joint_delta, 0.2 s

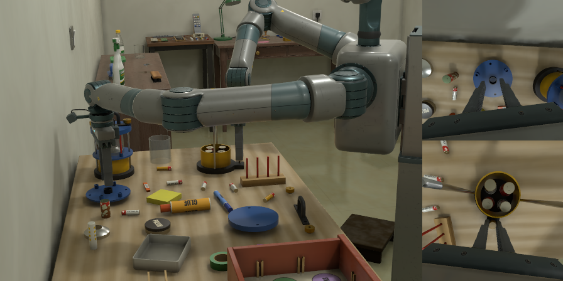R joints 114 12 -121 119 -80 57 81, 461 -11 45, -1 0 -100, 30 -95 -1, 21. L joints 90 40 -91 67 90 -89 -111, 739 366 63, 0 -1 -100, 66 -75 0, 42. Torso joints 616. Base. Camera -194 1785 688, 37 -88 -30, -92 -38 -3

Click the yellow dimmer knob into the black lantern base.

R496499497500493497504479 B500500500
